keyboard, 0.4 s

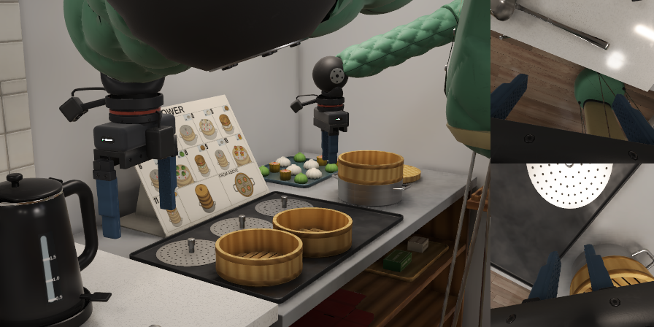R 206 394 1612, 1 100 0, -25 0 97, 32. L -136 265 797, 0 100 0, 45 0 89, 110. Base. Camera 529, 0 25 97, 100 1 0

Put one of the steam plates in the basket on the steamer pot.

R> a91 f48 s6 k1 L> d1 s2
